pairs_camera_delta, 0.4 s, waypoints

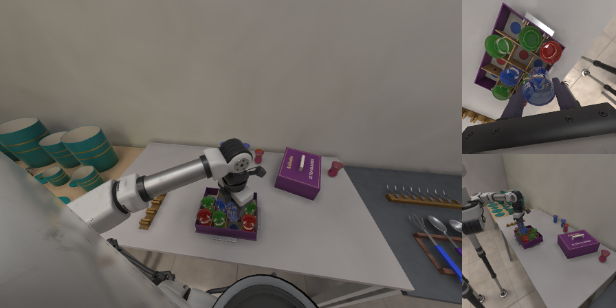R 10 174 509, 0 76 65, 61 51 -61, 49. Base. Camera 632, 0 -76 -65

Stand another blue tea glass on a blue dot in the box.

position x=+0 y=+33 z=+29 grip=-6
